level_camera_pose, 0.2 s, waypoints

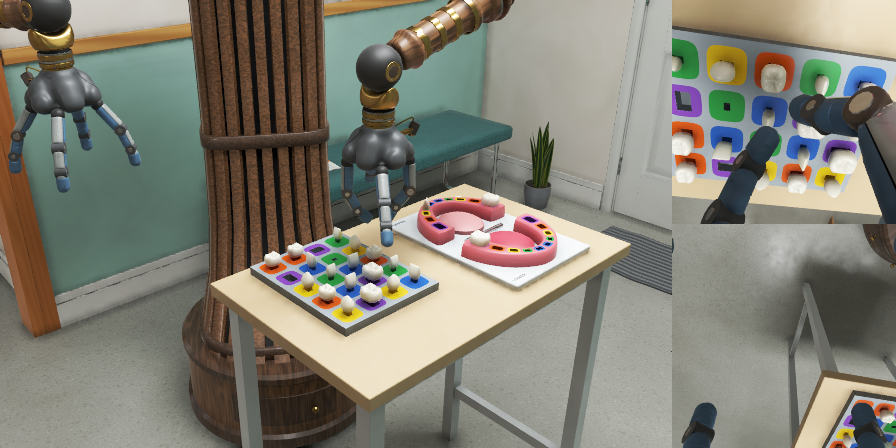R -504 457 1247, 0 100 0, 99 0 13, 195, tips 0 -110 179, 109 0 179, 0 109 179, -109 0 179. L 70 563 1217, 0 100 1, 100 0 6, 19, tips 0 19 179, 146 0 158, 0 -19 179, -146 0 158. Base. Camera 689, -1 43 90, 100 2 0
R374614562500600500599500513195t500500500i500500500m500500500r500500500 L518641554500600501600500506019t500500500i500500500m500500500r500500500 B500500500

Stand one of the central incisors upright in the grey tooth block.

L508641553500600501598500521019i501500500m500499500r499500500
